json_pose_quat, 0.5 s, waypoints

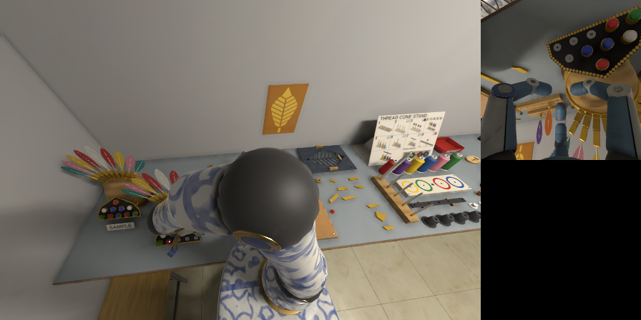R 272 297 990, 33 -5 -94, 73 65 22, 32, tips 0 -24 132, 21 12 132, -21 12 133. Base. Camera 18 143 1609, 67 -7 -74, -11 -99 0
{"arm": {"position": [0.272, 0.297, 0.990], "rotation": [0.160, 0.415, 0.894, 0.048], "gripper": 0.032, "thumb": [0.000, -0.024, 0.132], "index": [0.021, 0.012, 0.132], "middle": [-0.021, 0.012, 0.133]}, "base": [0.000, 0.000, 0.000]}

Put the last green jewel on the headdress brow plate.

{"arm": {"position": [0.334, 0.137, 0.944], "rotation": [0.056, 0.473, 0.879, 0.015], "thumb": [0.000, -0.023, 0.132]}, "base": [0.000, 0.000, -0.001]}
